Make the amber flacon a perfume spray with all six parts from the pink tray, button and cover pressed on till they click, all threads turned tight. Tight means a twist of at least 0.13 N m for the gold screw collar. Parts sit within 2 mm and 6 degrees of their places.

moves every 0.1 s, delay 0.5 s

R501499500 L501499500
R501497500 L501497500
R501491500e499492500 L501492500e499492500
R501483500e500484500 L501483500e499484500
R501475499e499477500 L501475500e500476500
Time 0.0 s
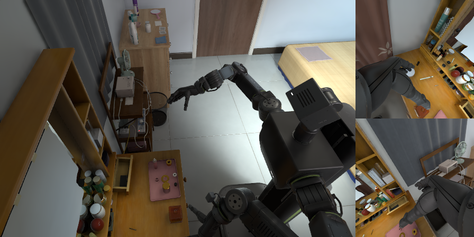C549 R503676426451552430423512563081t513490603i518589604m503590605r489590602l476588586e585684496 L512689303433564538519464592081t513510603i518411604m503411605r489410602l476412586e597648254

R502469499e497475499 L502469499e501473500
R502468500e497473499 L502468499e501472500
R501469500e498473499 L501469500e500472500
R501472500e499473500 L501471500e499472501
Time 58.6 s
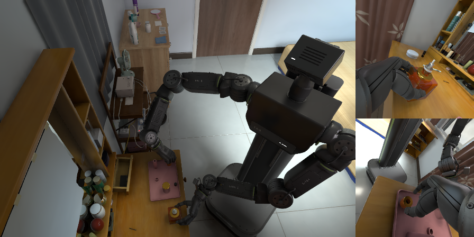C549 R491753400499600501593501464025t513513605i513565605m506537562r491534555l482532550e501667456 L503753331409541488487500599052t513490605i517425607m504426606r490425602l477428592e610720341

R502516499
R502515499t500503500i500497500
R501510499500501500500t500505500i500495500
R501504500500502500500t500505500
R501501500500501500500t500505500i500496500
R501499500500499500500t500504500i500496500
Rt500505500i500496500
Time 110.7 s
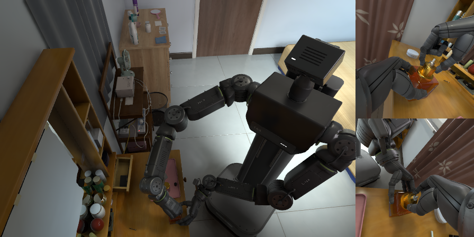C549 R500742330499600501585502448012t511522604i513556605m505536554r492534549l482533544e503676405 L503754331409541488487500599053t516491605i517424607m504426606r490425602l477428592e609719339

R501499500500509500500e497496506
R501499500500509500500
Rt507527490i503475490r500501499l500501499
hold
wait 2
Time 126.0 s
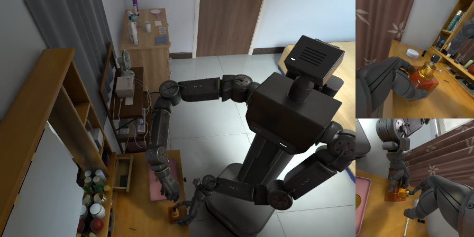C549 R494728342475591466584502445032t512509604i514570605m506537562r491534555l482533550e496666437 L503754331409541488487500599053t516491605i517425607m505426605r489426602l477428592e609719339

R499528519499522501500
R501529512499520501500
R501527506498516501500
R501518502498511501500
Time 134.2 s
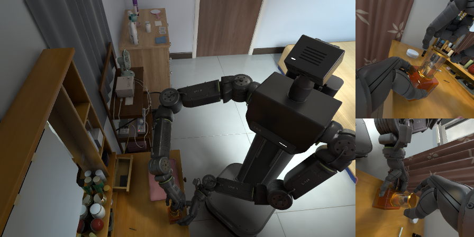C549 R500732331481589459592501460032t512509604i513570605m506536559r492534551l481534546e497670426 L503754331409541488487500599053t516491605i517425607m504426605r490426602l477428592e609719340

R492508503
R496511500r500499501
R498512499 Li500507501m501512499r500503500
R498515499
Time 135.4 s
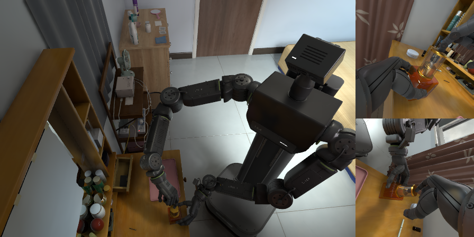C549 R492731335483588456592498460035t513508604i510574604m506536562r492534556l482533550e497671428 L503754331409541488487500599053t516490605i517424607m505425606r490425602l477428592e608719340

Ri506491502
Ri506490502
hold
Ri507489501
hold
R499514497i507489501 L501499499t498487498i500504500m500507499r500502500l500499500
R500509498i508488501 L501497499t500499500i500500501m500500501r500499500l500499500e500498496
R501505499 Lt500501500i500499500m500499500e499497495
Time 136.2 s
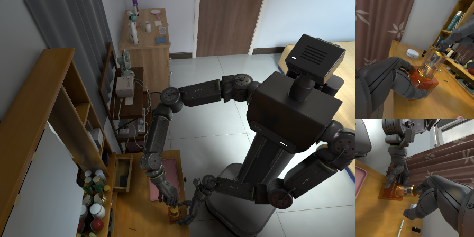C549 R493731335484588456592497461034t513508604i510572605m506536562r492534556l482533550e497671428 L503754331409541488487500599053t516490605i517424607m505425606r490425602l477428592e608719340

R502501500 L501497499t500501500i500498500m500498500r500498500l500498500
R503495501i506489500 Lt500501500i500499500m500498500r500497500l500498499
R503487502 Lt501501500i500498500m500497500r500497500l500497499
R506478507 Lt499510500i501494499m500492500r500492500l500493497
R513470514i499502499 L501498501t498518497i501492498m499488499r500491500l499488495
R520468522i496508500 L508497502t497515498i501491497m499492499r500492500l499491496
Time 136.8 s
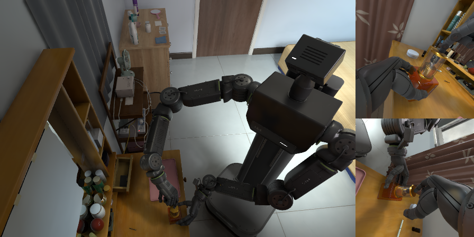C549 R493730334483588456592498461033t513508604i513570606m506536562r492534556l482533550e497671428 L504754331409541488487500599057t516493605i516422607m505424606r490424602l477427592e608719339

R526469528i496509500e500482534 L519496503t498506499i501494498
R526473529i496506500e501483531 L530495505i500497499l499494497
R523478526 L539492505e539519496
R517484518 L541490505e544521503
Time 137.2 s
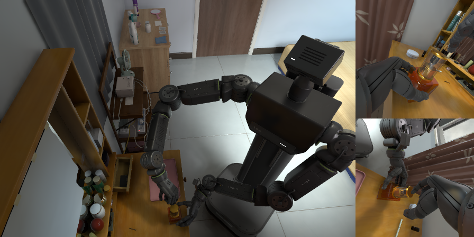C549 R494726335481589458592501460028t513508604i519560606m506536562r492534556l482533550e496668429 L503754331410541488487500599069t515500605i517418606m505418606r490418603l478424591e608718338

R511491511 L539488504t500499500e543519509
L530489503e532513509
hold
R501500500
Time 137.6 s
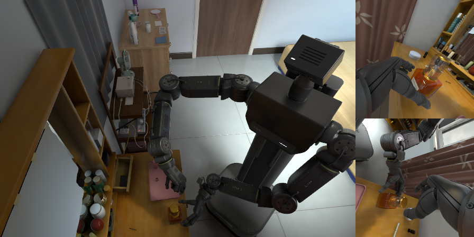C549 R501716344480589458592502460032t513508604i514569606m506536562r492534556l482533550e496662440 L509752332410541488487500599081t513510603i518412605m504413605r490412602l477417588e613720336

Li500502500
hold
Li500501500
hold
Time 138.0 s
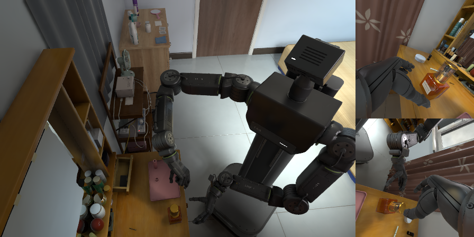C549 R504713348481589458592501460032t513508604i513570606m506536562r492534556l482533550e497659445 L521749334410541488487500599081t513509604i517411604m504413605r490412602l477414587e627727337

hold
hold
hold
hold
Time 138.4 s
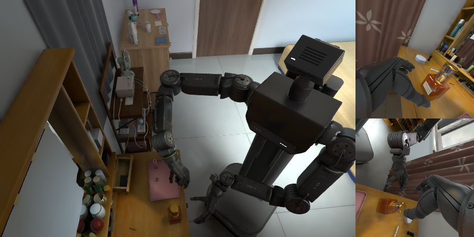C549 R504713348481589459592501460032t513508604i513570606m506536562r492534556l482533550e497659445 L522749334410541488487500599081t513509603i517413604m504413605r490412602l477414587e629727338

hold
hold
hold
hold
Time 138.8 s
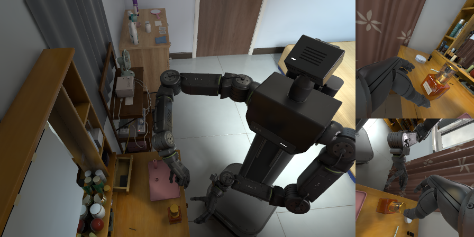C549 R504713348481589459592501460032t513508604i513570606m506536562r492534556l482533550e497659445 L522749334410541488487500599081t513509603i517413604m504413605r490412602l477414587e629727338

hold
hold
hold
hold
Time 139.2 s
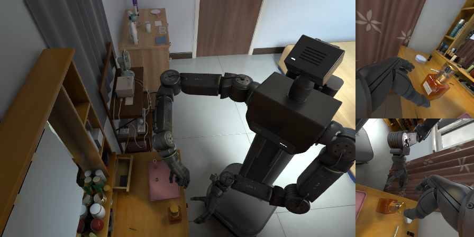C549 R504713348481589459592501460032t513508604i513570606m506536562r492534556l482533550e497659445 L522749334410541488487500599081t513509603i517413604m504413605r490412602l477414587e629727338

done
